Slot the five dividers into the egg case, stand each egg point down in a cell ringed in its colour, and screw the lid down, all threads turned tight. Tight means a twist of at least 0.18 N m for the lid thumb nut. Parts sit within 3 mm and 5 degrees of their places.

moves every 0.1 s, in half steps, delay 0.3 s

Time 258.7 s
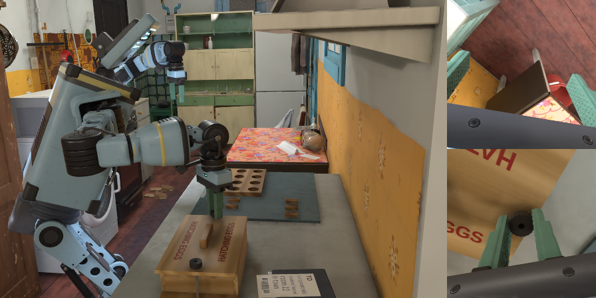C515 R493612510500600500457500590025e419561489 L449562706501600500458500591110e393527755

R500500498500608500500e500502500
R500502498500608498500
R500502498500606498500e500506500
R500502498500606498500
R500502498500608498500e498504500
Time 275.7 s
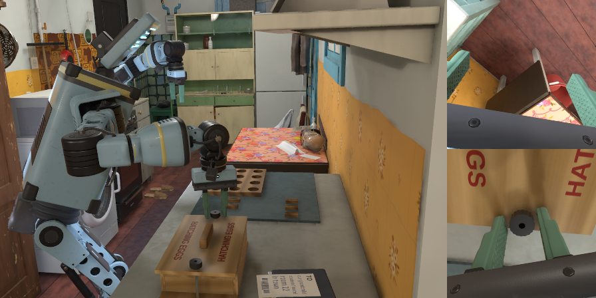C515 R493612510500600500404500472035e419560489 L449562706501600500458500591110e393527755

R500500500500570500500
R500500500500592500500e500506500
R500500500500600498492
R500500500500602498500
R500500500500600498500e500502500
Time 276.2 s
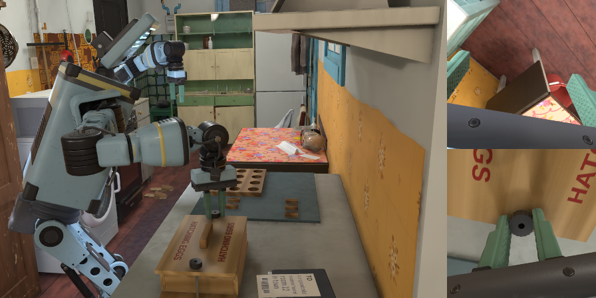C515 R493612510500600500403500476025e419560489 L449562706500600500458500591110e393527755

R500500500500600498500
R500500500500602498500e498504500
R500500500500602500500
R500500500500602500500e500504500
R500500500498602498500
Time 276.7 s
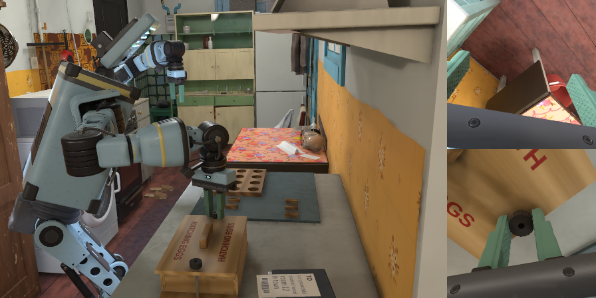C515 R493612510500600500424500565025e419560489 L449562706501600500458500591110e393527755

R500500500498602498500e500504500
R500500500500602498500
R500500500500602500500
R500500500500602500500e502502500
R500500500500602498500
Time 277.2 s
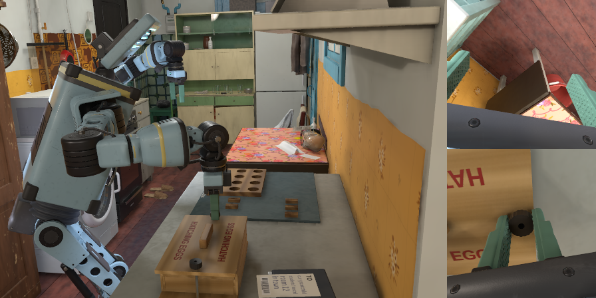C515 R493613510500600500509500600025e419561489 L449562706501600500458500591110e393528755

R500500500500602498500
R500500500500600498500e500504500
R500500500500602498500
R500500500500602498500e498506500
R500500500500482500500
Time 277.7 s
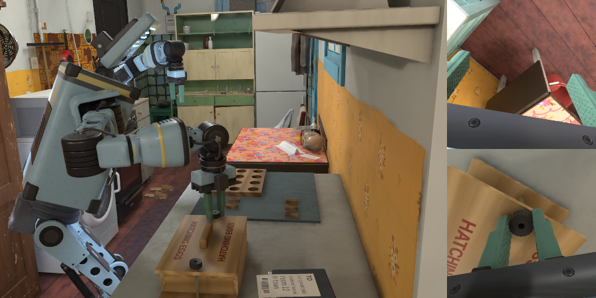C515 R493613510500600500587500550025e419561489 L449562706500600500458500591110e393527755

hold
hold
hold
hold
R500500500500516500500 L500500500
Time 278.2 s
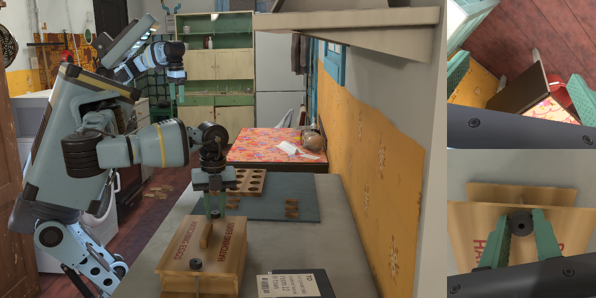C515 R493613510500600500598500519025e419561489 L449562706501600500458501591110e393528755

R500500500500530500500
R500500500500536500500
R500500500500538500500e502506500
R500500500500538500500
R500500500500536500500
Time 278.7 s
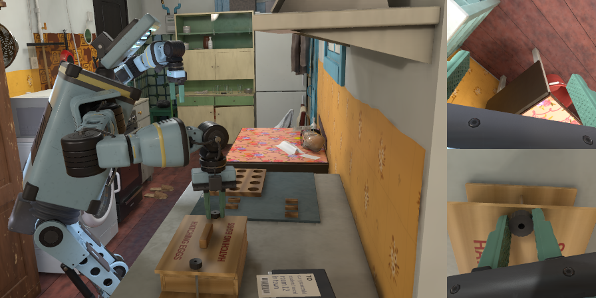C515 R493613510500600500599500511025e419561489 L449562706500600500458500591110e393528755

R500500500500528500500
R500500500500518500500
R500500500500514500500
R500500500500514500500
R500500500500512500500
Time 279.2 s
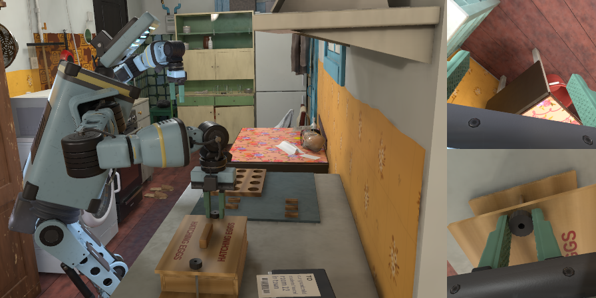C515 R493613510500600500598500480025e419561489 L449562706500600500458500591110e393527755

R500500500500512500500
R500500500500514500500
R500500500500514500500
R500500500500514500500
R500500500500514500500
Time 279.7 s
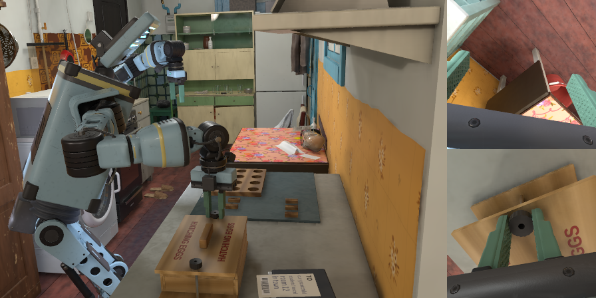C515 R493613510500600500595500469025e419561489 L449562706500600500458500591110e393527755

R500500500500498500500
hold
hold
hold
hold
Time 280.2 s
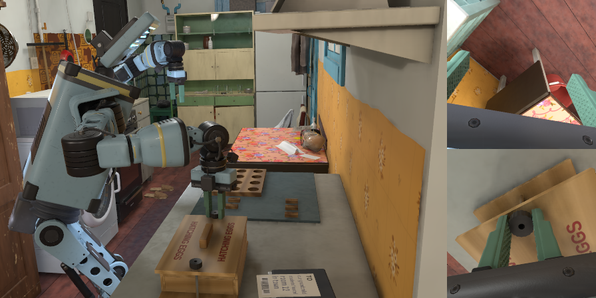C515 R493613510500600500592500461025e419561489 L449562706500600500458500591110e393527755

R500500500500498500516
hold
hold
hold
R500496500
R500484500
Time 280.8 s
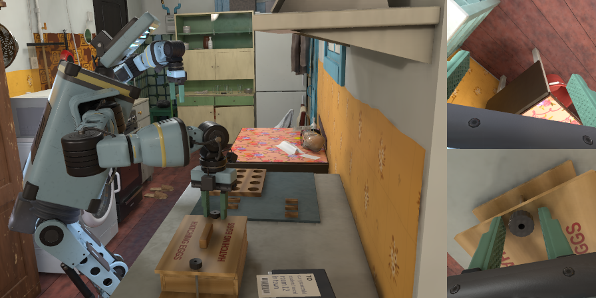C515 R493613510500600500593500463041e419561489 L449562706500600500458500591110e393527755

R500472496500494500500
R498462484500472500500
R495462468500448500500e492502499
R493478452500426502500e488508499
R494494442500412502500
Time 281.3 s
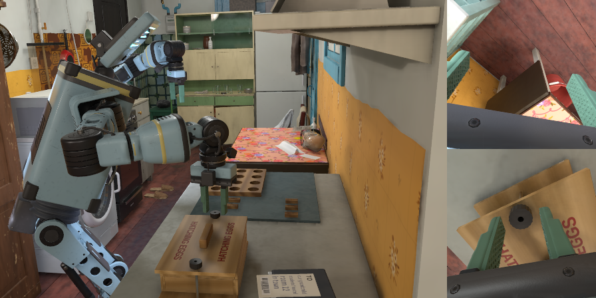C515 R493608509500600500595500468041e419560489 L449562706500600500458500591110e393527755

R494500440500406502500
R494498440502406500500e488500499
R492500440500406500500e490500499
R492500440500404500500e490484499
R494500440500404500500e492476499
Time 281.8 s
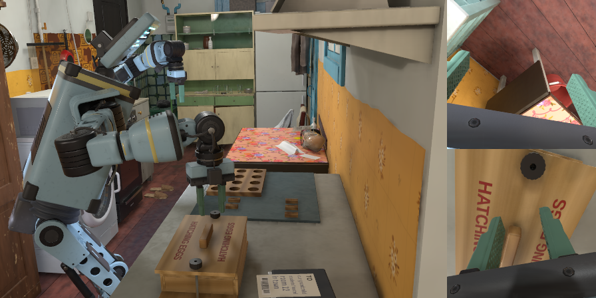C515 R491604495500600500591500541041e416560489 L449562706501600500458501591110e393527755

R492502440500404500500e494486499
R494498440500404500500e500498500
R492502440498406502500
R492502442500408500500
R495498444500410500500
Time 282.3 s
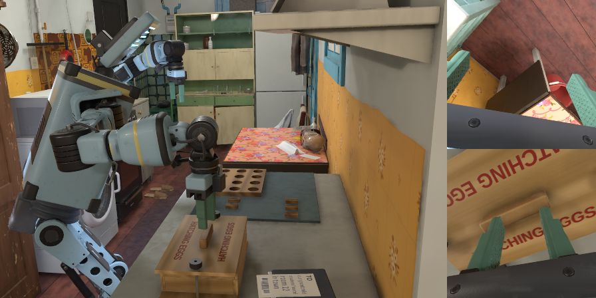C515 R489604479500600501525499597041e414557489 L449561706501600500458501591110e393527755

R492500442500410500500
R494500442500408500500e512500501
R494500442500408500500e518500500
R495500444498408500500e516500502
R493502444498408500500
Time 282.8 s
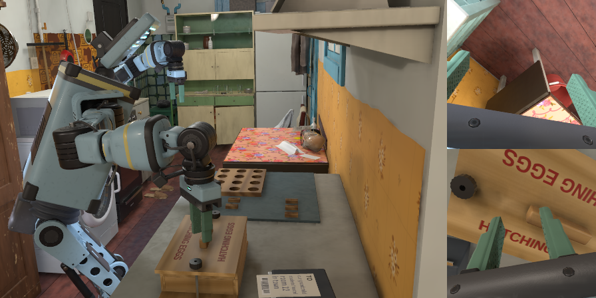C515 R487604462500600501443499582041e415556489 L449562706500600500458501591110e393527755

R493500450500420500500
R497500464500444500500
R498502480498468500500
R499502492498486500500
hold
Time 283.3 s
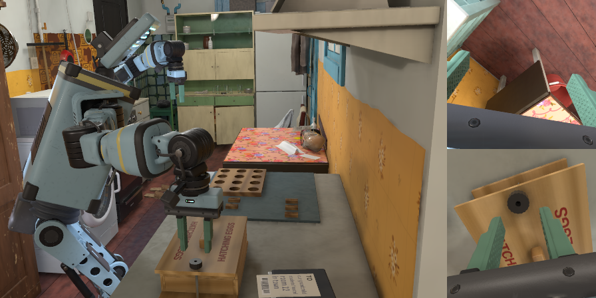C515 R485604448500600501402500517041e421556489 L449562706501600500458501591110e393527755

hold
R500508500
R500516500
R500524500
R500528500
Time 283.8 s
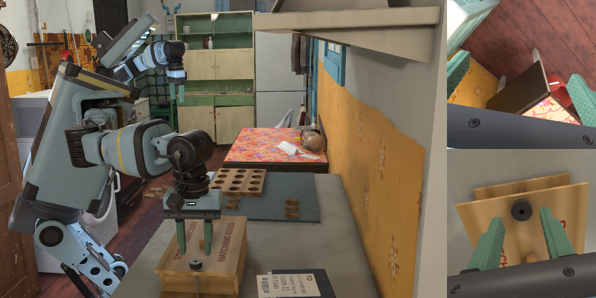C515 R485605446500600500400500507041e422555490 L449562706500600500458500591110e393527755

R500526500
R500520500
hold
R500502500
R500500500500500500478
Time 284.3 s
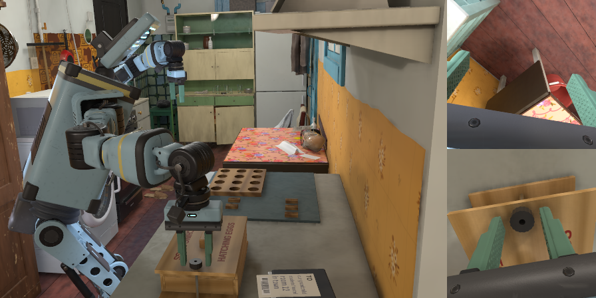C515 R485611446500600500400500508041e422557490 L449562706500600500458500591110e393527755

hold
hold
hold
R502500500500504500500
R502500500500522500492
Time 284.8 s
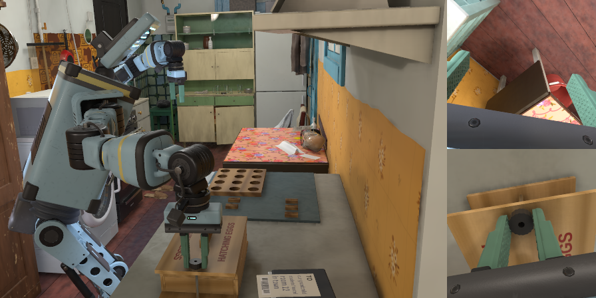C515 R485612446500600500400500508026e422557490 L449562706500600500458500591110e393527755

R500500500500544498500
R500500500500570498500
R500500500500586500500e502508500
R500500500500572500500
R500500500500550500500
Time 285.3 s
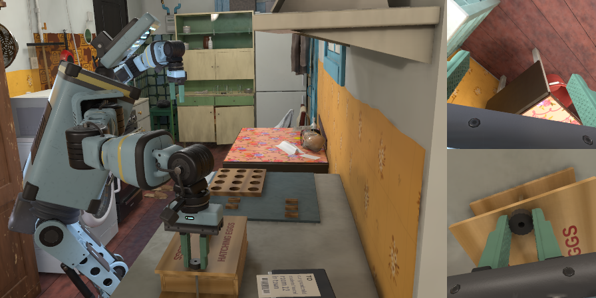C515 R485612447500600500405500531025e422557490 L449562706500600500458500591110e393527755

R500500500498536500500
R500500500498534500500
R500500500500534500500
R500500500500538500500
R500500500500562498500
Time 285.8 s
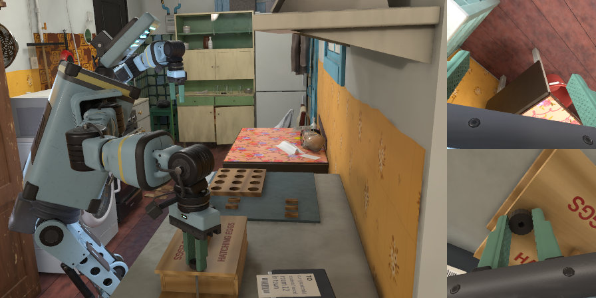C515 R485612446500600500434500575025e422558490 L449562706500600500458500591110e393527755

R500500500500588498500
R500500500500600500500
R500500500498598500500
R500500502498574500500e496504500
R500500502500548500500
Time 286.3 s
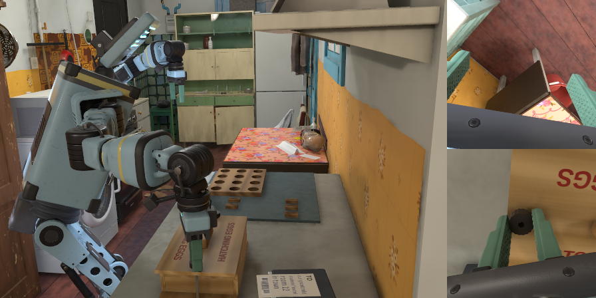C515 R485612446500600500488500599025e422557490 L449562706500600500458500591110e393527755

R500500502500536500500
R500500502500534500500
R500500502500534500500
R500500502500534500500
R500500502500534500500
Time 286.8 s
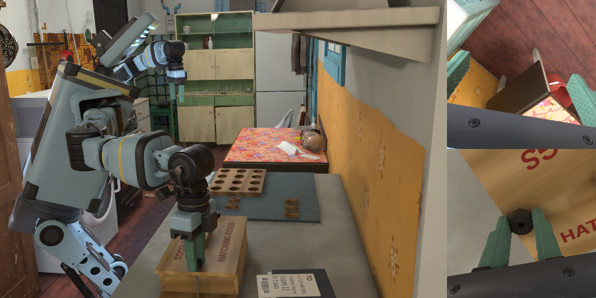C515 R485612446500600500543500590025e422557490 L449562706501600500458500591110e393527755

R500500502500534500500
R500500502500534500500
R500500502500534500500
R500500502500532500500
R500500502500538500500e500506500
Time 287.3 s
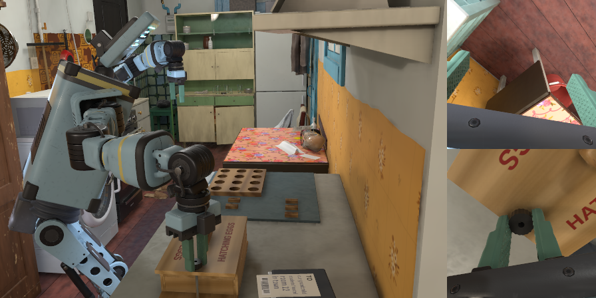C515 R485612446500600500570500572025e422557490 L449562706500600500458500591110e393527755

R500500502500562500500
R500500502498588498500
R500500502498600498500
R500500502500598500500
R502500502500574500500e500506502
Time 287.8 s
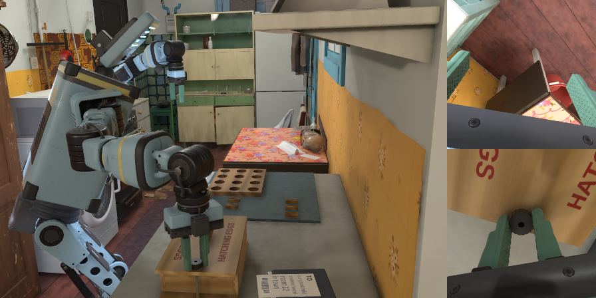C515 R485612446500600500594500533025e422558490 L449562706500600500458500591110e393527755

R500500500500496500500
hold
hold
hold
hold
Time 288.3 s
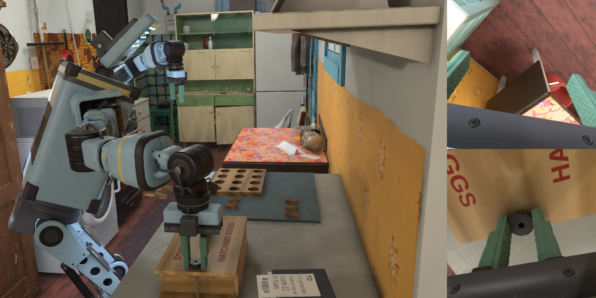C515 R485612446500600500599500488025e422558490 L449562706500600500458500591110e393527755

R500500500500514500500
R500500500500530500500
R500500500500536500500
R500500500500536500500
R500500500500536500500
R500500500500536500500
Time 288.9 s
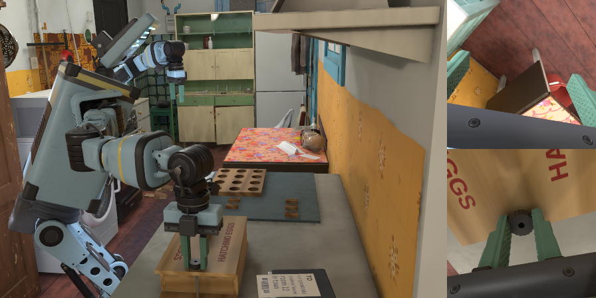C515 R485612446500600500597500475025e422558490 L449562706500600500458500591110e393527755

R500500500500528500500
R500500500500518500500
R500500500500514500500
R500500500500512500500
R500500500500512500500
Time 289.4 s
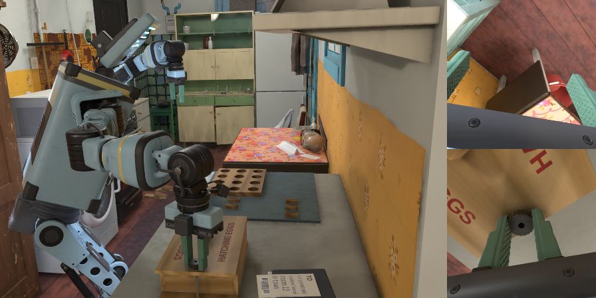C515 R485612446500600500586500449025e422558490 L449562706500600500458500591110e393527755

R500500500498514500500
R500500500500496500500
hold
hold
hold
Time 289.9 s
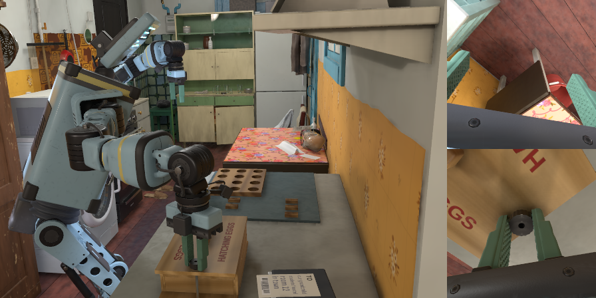C515 R485612446500600500580500441025e422557490 L449562706500600500458500591110e393527755

hold
R500500500500498500526
hold
hold
hold
R500494500
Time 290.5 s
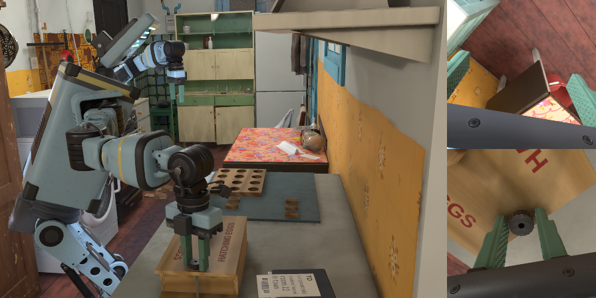C515 R485612446500600500583500444039e422557490 L449562706500600500458500591110e393527755

R500482500
R496464504
R491446515500496500500
R481440532500490500500
R465444556500482500500
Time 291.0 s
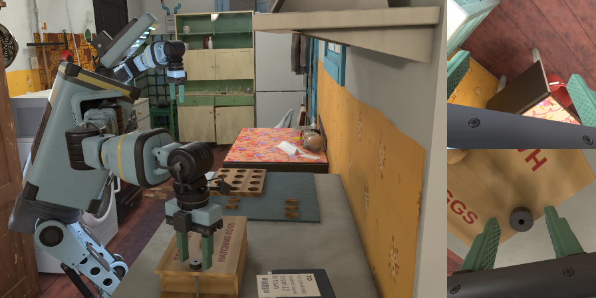C515 R485609446500600500583500444051e422557490 L449562706500600500458500591110e393527755

R453450573500476500500
R448454581502472500500e420470502
R450458581502474502500e426456507
R453458579502476502500e435454510
R462466566502478500500e449460511
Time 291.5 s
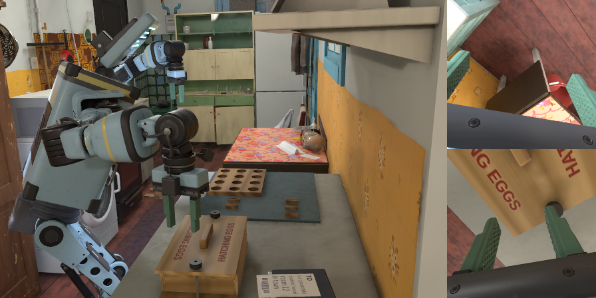C515 R477595460501600499590499457051e409554489 L449562706500600500458500591110e393527755

R474478545502484500500e467474509
R484488526502492502500
hold
hold
hold
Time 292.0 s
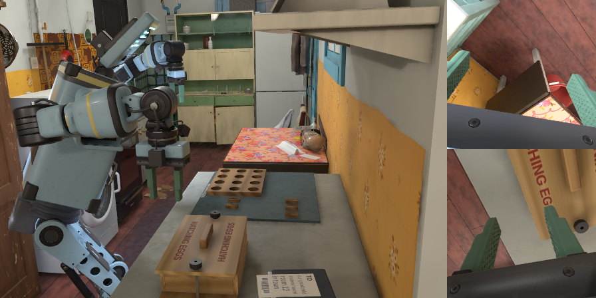C515 R467586477500600499597500475051e393544491 L449562706500600500458500591110e393527755

hold
hold
hold
hold
hold
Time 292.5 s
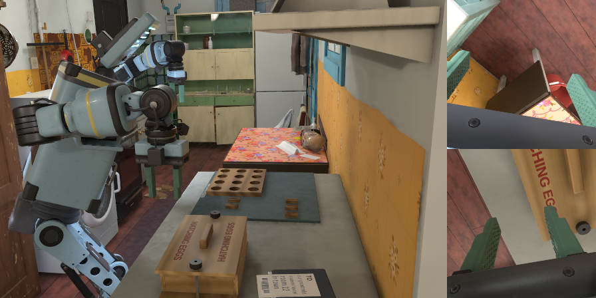C515 R466585477499600500597501475051e393543492 L449562706500600500458500591110e393527755

hold
hold
hold
hold
hold
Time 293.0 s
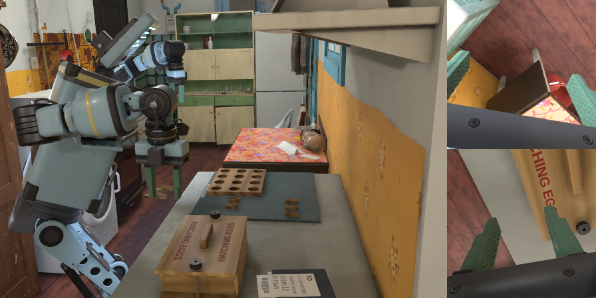C515 R466585477499600500597501475051e393543492 L449562706500600500458500591110e393527755

done
